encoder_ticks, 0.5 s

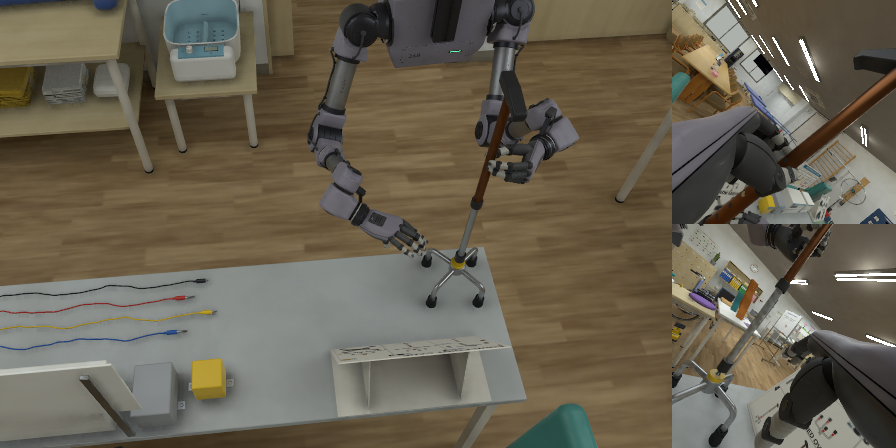R joints 18 20 104 73 -68 -44, 579 -191 256, 33 47 -82, 47 67 58, 96, tips 15 -12 123, 26 105 124, 5 106 125, -16 106 122, -40 102 103. L joints 37 -12 112 55 -75 56, 576 -12 561, -13 -99 2, -99 12 -12, 15, tips 15 -31 124, 22 -62 125, 5 -60 125, -12 -43 56, -27 -36 54. Torso joints 477. Base. Camera 1460 -553 1669, -57 11 -82, 17 98 1
2257,2273,3227,2883,1270,1542,96,15,-12,123,26,105,124,5,106,125,-16,106,122,-40,102,103,2474,1907,3327,2679,1192,2680,15,15,-31,124,22,-62,125,5,-60,125,-12,-43,56,-27,-36,54,477,0,0,2048

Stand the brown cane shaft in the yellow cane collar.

2258,2273,3227,2882,1270,1542,96,15,-12,123,26,105,124,5,106,125,-16,106,122,-40,102,103,2465,1908,3333,2681,1193,2676,0,23,-72,102,20,-38,115,5,-40,114,-12,-43,56,-27,-37,54,477,0,0,2048
